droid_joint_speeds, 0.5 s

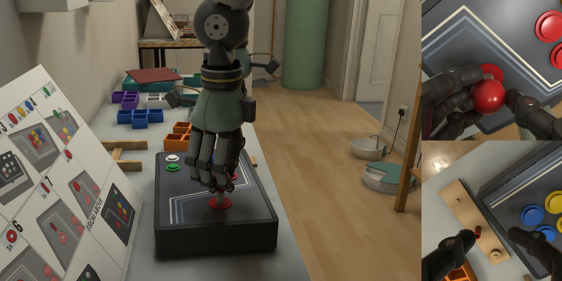R joints 120 -1 -112 93 -67 29 91, 482 63 127, 0 0 -100, -5 100 0, 30, tips 0 -25 145, 23 103 129, 0 23 147, -23 103 129. L joints -37 136 36 132 -58 19 -110, 412 261 105, 0 -1 -100, -10 -100 1, 29, tips 0 21 144, 23 -17 146, 0 -27 147, -23 -15 145. Torso joints 654. Base. Camera 168 780 404, 42 -82 -38, -89 -45 -1

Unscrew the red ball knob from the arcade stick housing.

[0.00, 0.00, 0.00, 0.00, 0.00, 0.00, 0.00, 0.76, 0.000, 0.000, 0.000, 0.000, 0.000, 0.000, 0.000, 0.000, 0.000, 0.000, 0.000, 0.000, -0.08, -0.08, 0.12, -0.01, -0.11, -0.03, 2.03, 0.88, 0.000, 0.000, 0.000, 0.000, 0.002, -0.001, 0.000, 0.004, 0.000, 0.000, 0.000, 0.000, 0.001, 0.000, 0.000, 0.000]
